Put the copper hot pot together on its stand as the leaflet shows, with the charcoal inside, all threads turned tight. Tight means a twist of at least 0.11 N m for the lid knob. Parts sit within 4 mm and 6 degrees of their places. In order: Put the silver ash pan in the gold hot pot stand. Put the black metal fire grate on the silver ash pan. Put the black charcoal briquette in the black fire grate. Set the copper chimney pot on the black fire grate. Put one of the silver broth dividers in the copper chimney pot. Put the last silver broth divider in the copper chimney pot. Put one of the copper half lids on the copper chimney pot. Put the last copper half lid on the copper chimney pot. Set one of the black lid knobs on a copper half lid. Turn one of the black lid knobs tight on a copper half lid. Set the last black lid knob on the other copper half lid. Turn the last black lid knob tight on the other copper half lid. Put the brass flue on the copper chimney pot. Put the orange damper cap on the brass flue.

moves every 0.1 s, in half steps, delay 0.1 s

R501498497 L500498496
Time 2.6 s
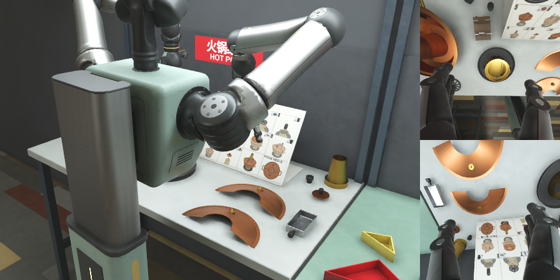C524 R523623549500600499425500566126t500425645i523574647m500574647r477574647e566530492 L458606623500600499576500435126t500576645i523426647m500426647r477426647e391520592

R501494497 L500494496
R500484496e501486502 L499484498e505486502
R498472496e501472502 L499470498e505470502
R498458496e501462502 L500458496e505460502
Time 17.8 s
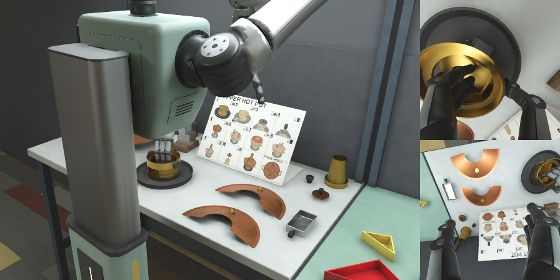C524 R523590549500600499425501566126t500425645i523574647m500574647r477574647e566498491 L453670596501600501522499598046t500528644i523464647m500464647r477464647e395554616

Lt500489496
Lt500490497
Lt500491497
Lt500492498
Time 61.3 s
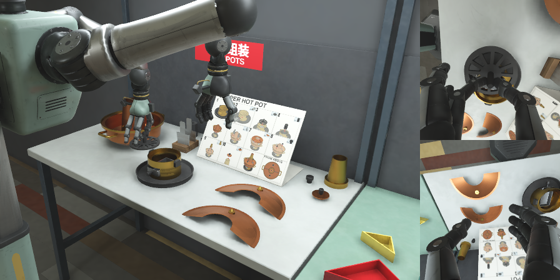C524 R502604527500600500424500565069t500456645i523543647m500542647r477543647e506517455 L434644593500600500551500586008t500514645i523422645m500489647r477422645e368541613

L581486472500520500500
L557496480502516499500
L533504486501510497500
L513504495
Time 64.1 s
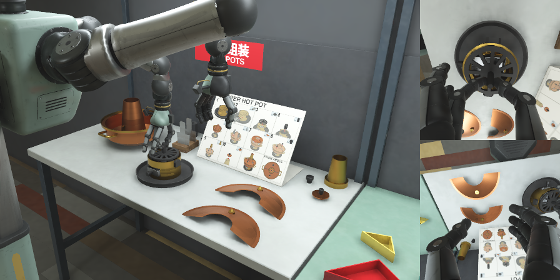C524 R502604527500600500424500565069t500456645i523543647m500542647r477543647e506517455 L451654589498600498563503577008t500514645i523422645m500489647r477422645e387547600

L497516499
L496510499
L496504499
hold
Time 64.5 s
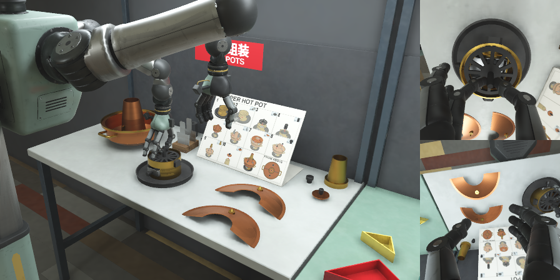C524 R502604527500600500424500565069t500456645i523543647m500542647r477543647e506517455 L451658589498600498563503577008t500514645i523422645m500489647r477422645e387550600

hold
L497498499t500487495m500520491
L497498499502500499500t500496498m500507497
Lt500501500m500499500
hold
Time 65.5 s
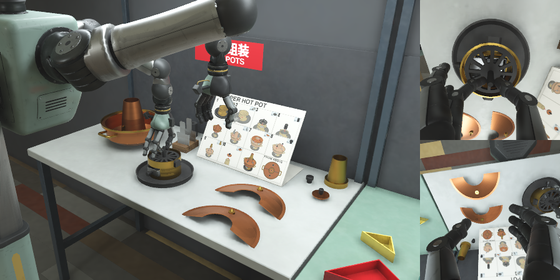C524 R502604527500600500424500565069t500456645i523543647m500542647r477543647e506517455 L451656588498600499564502577014t500518645i523422645m500486647r477422645e387550600

L496450499t500507500i500483489r500486492e499464503
L497454499i500487491r500487491
L497466499i500489492r500488491
L497482499i500493494r500491493
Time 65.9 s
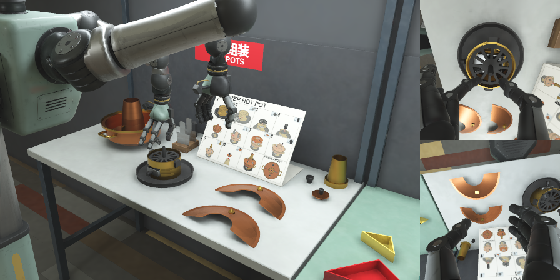C524 R502604526500600500424500565069t500456645i523543647m500542647r477543647e506517455 L451647588498600499563502577031t500525645i523404635m500477647r477406636e386543601

Li500495496r500494495
hold
hold
L496498499
B504503500
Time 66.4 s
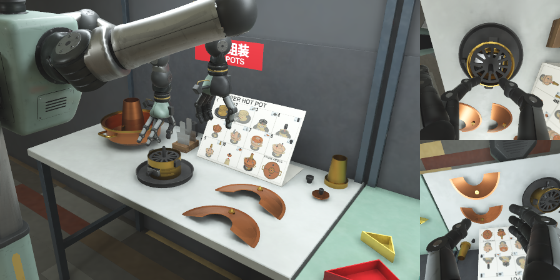C524 R502604527500600500424500565069t500456645i523543647m500542647r477543647e506517455 L451646589498600499563502577031t500526645i523398629m500476647r477398629e386542601

B511509500
B519515500
B527520500
B533525501
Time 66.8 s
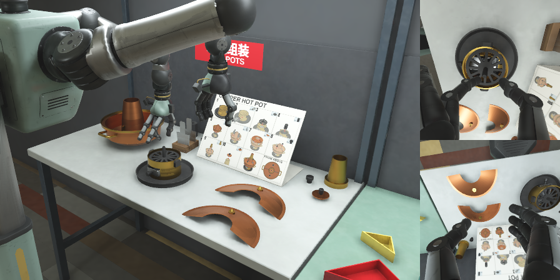C524 R502604533500600501424499565069t500456645i523543647m500542647r477543647e506517461 L451645595498600499564502577031t500526645i523398629m500476647r477398629e386542607

B539529501
B544532500
B547535500
L499498496500502500500 B548537500
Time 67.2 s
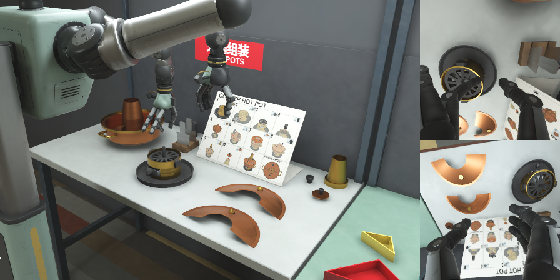C524 R502604557500600500424500564069t500456645i523543647m500542647r477543647e506517483 L451646619498600499563502577031t500526645i523398629m500476647r477398629e386542628

B550537501
B550537501
B550537501
B546535500
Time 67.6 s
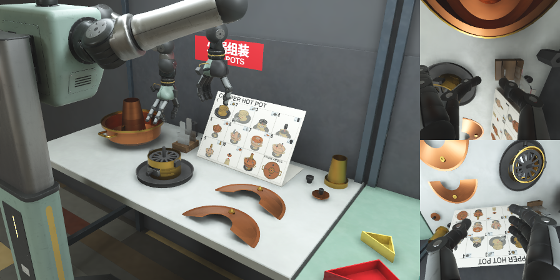C524 R502604585500600500423500564069t500456645i523543647m500542647r477543647e507517510 L451646646498600499564502577031t500526645i523398629m500476647r477398629e386542655

B542531500
B536527501
B530523501
L496496495 B523518500
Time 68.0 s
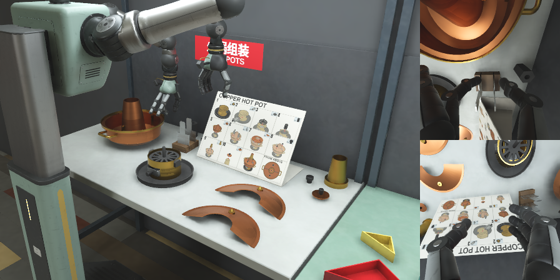C524 R502605608500600500423500564069t500456645i523543647m500542647r477543647e507517533 L451646669498600499564502577031t500526645i523398629m500476647r477398629e386541678

B515511500
B509506500
hold
hold
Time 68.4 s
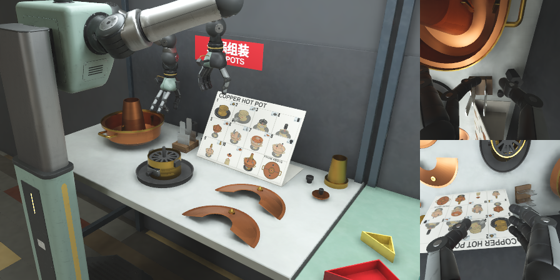C524 R502604615500600500423500564069t500456645i523543647m500542647r477543647e507517542 L451646677498600499564502577031t500526645i523398629m500476647r477398629e386541688

hold
hold
hold
hold
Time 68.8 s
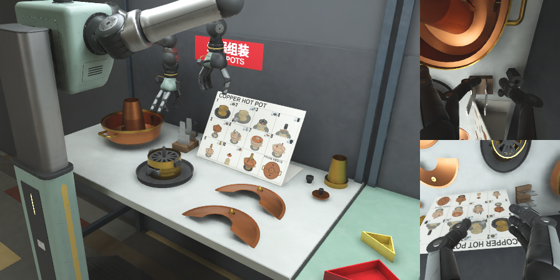C524 R502604614500600501423500564069t500456645i523543647m500542647r477543647e507517542 L451646676498600499564502577031t500526645i523398629m500476647r477398629e386542688

hold
hold
R496498499500498500500 L497496497
R490498514502486499500t500504500i500496500m500496500r500496500 L494484500
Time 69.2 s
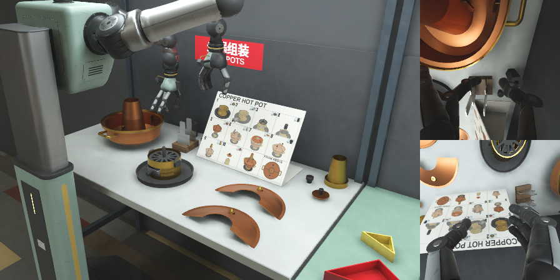C524 R502604614500600500423500564069t500456645i523543647m500542647r477543647e507517543 L451646676498600499564502577031t500526645i523398629m500476647r477398629e386542688

R485500531501472497500t500503500i500498500m500499500r500498500 L487468505
R477508550502454495500t500513499i500494500m500494500r500494500 L470450512
R471516563504440494500t500502500i500498500m500498500r500498500 L455438522
R468522568504434494500t500505500i500497500m500496500r500497500e494490568 L438438528
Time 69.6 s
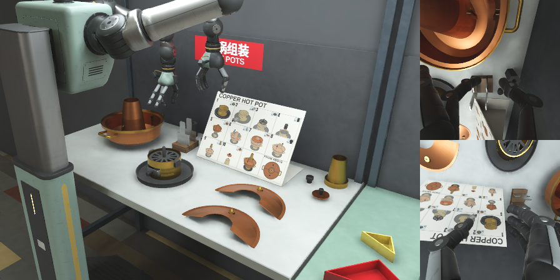C524 R499606623501600502409500541060t500462645i523539647m500539647r477539647e507516549 L447638678498600499564502577031t500526645i523398629m500476647r477398629e382537691

R469526570504432494500t500498500i500499500m500499500r500499500 L428444529500500500500e433448532
R470526567504434492500t500498500i500499500 L424452530e433446525
R470528567504434492500i500501500m500501500 L421456534500500500500e424458526
R470526567504436492500 L419462534e420472525
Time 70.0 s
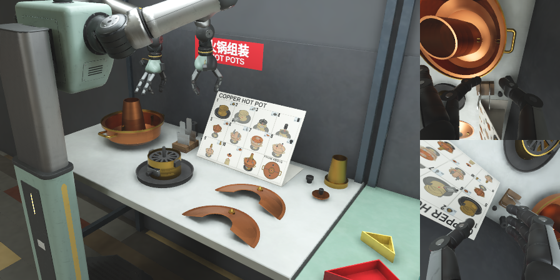C524 R493612638504600506401505491058t500462645i523538647m500537647r477538647e505514565 L432626685499600499564501577031t500526645i523398629m500476647r477398629e367526698

R471530569503434490500 L415466536500500500500e417478522
R471530569502432489500 L413468536e417480516
R470532567502434489500 L416472538e417484512
R470536567502436489500 L417472535500500500500
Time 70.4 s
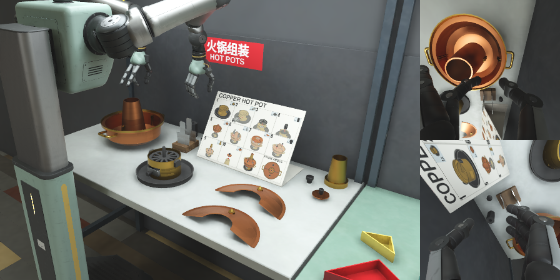C524 R487619654507599510419511443060t500461645i523538647m500538647r477538647e500514581 L413619693500600499564501577031t500526645i523398629m500476647r477398629e347520703

R472540567502436489500 L417472535
R472548565500434487500 L417472535e420478496
R472556567500434487500e466538573 L415472536e421470487
R473566564500438487500e470556565 L417472535502500499500e421482485
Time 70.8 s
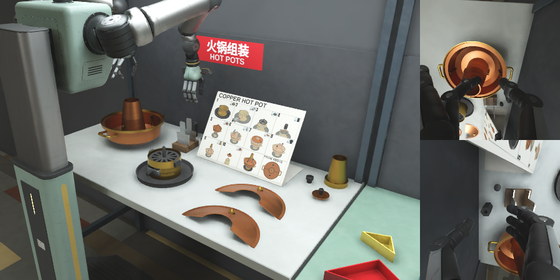C524 R481630670510599513458516411060t500461645i523538647m500538647r477538647e493518597 L395613702500600499564501577031t500526645i523398629m500476647r477398629e327517703

R477580557500442487500e467566564 L417472535
R481586544501454489500e475572549 L419472534
R487586530502468493500e481574536 L424474530
R494566515501484496500e485560524 L444480521
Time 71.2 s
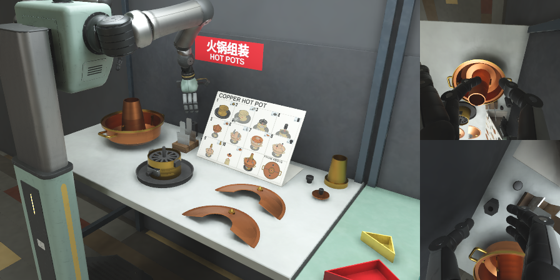C524 R476648682511598516497517401060t500461645i523538647m500538647r477538647e487531610 L377607710501600500564500577031t500526645i523398629m500476647r477398629e308515700

R499544504501494497500e493542511 L466486512
R501520497e501526502 L484492503
hold
L501498497
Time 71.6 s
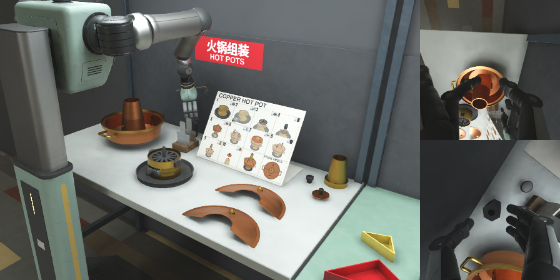C524 R476656683512598517502517401060t500461645i523538647m500538647r477538647e485541613 L370605713501600500564500577031t500526645i523398629m500476647r477398629e299516697

hold
R499498498
hold
hold
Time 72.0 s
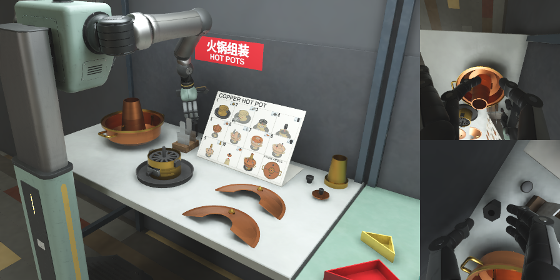C524 R476656683512598517502517402060t500461645i523538647m500538647r477538647e485541613 L370605713500600500564500577031t500526645i523398629m500476647r477398629e300516697

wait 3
R502498495 L502498495
L504498494
hold
hold
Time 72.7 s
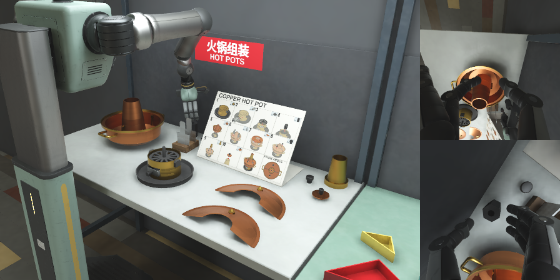C524 R476656683512598517502517402060t500461645i523538647m500538647r477538647e485541613 L370605713500600500564500577031t500526645i523398629m500476647r477398629e300516698

hold
R499512498e501518502
R500524500e500538500 Le504500501
R499536498
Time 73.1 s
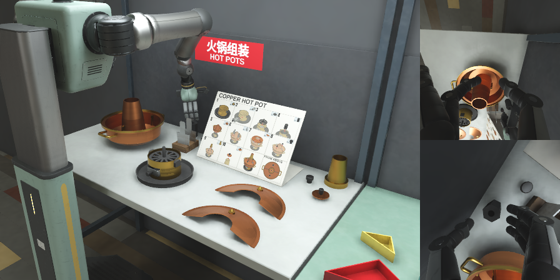C524 R476657683512598517502517402060t500461645i523538647m500538647r477538647e485542613 L370605713500600500564500577031t500526645i523398629m500476647r477398629e300516698

R499544498
R499544498e491544505
R499540498e496550499
R499534496
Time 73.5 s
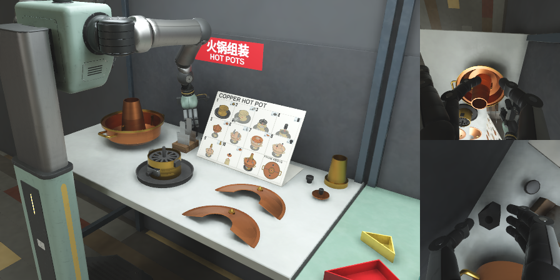C524 R476666684512598517502517401060t500461645i523538647m500538647r477538647e485551613 L371605713500600500564500577031t500526645i523398629m500476647r477398629e300516697

R499526498 L501496496
R501514497
hold
hold
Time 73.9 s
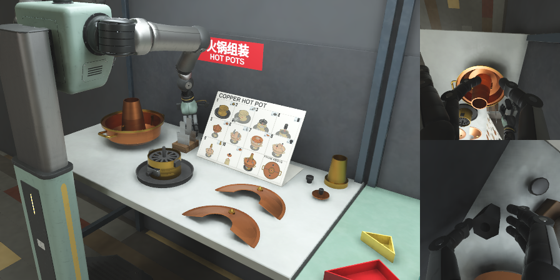C524 R476673684512598517502517401060t500461645i523538647m500538647r477538647e484557613 L371605712500600500564500577031t500526645i523398629m500476647r477398629e300516697

hold
Rt500503500i500496500m500496500r500496500
Rt500505500i500495500m500495500r500495500
Ri500495500m500495500r500495500
Rt500505500i500495500m500495500r500495500
Rt500505500i500495500m500494500r500495500
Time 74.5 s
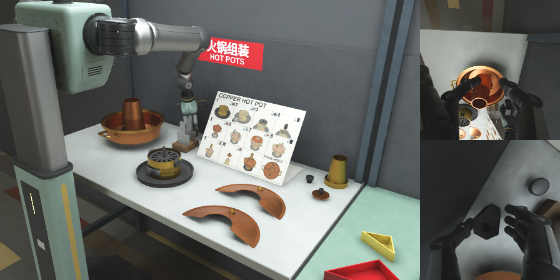C524 R476672684512598517502517401053t500464645i523534647m500534647r477534647e484557613 L371605713500600500564500577031t500526645i523398629m500476647r477398629e300516697

Rt500505500i500495500m500494500r500495500
Rt500505500i500495500m500494500r500495500
Rt500505500i500495500m500494500r500495500
Rt500501500i500495500m500494500r500495500
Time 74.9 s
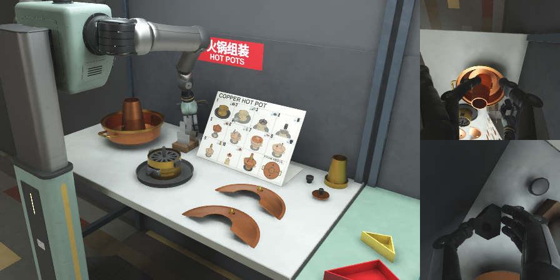C524 R476672684512598517502517401042t500469645i523529647m500528647r477529647e484557613 L370605713500600500564500577031t500526645i523398629m500476647r477398629e300516697

Rt500499500i500495500m500499500r500495500
Ri500495500m500500499r500495500
Ri500495500r500495500
Ri500495500r500495500
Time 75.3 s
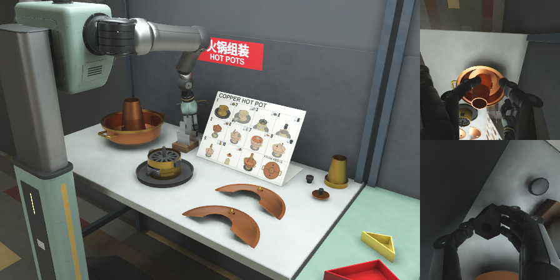C524 R476672684512598517502517401041t500468645i523523647m500527647r477523647e484557613 L370605712500600500564500577031t500526645i523398629m500476647r477398629e300516697

Ri500495500r500495500
Ri500495500r500495500
Ri500495500r500495500
Ri500494500r500495500
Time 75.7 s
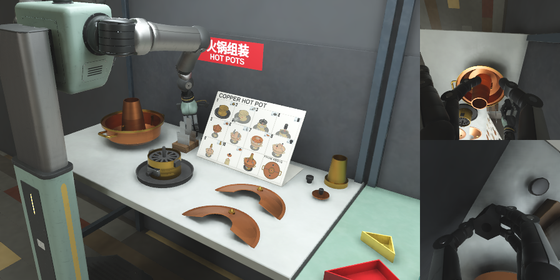C524 R476672684512598517502517401042t500468645i523517647m500527647r477517647e484557613 L371605713500600500564500577031t500526645i523398629m500476647r477398629e300516697

Ri500494500r500494500
Ri500494500r500494500
Ri500493499r500494499
Rt500501500i500493499r500493499
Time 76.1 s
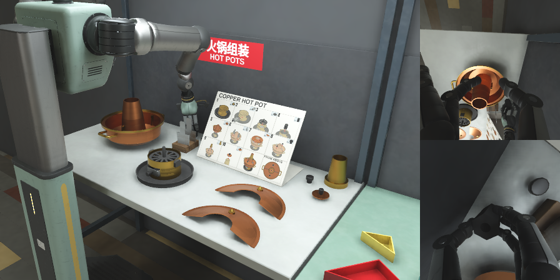C524 R476672684512598517502517401043t500467645i523513648m500527647r477512647e484557613 L370605712500600500564500577031t500526645i523398629m500476647r477398629e300516697

Rt500501500i500492499r500493499
Rt500507499i500495498m500497500r500496498
Rt500514497i500493497m500494499r500494497
Rt500520495i500491495m500492498r500492496
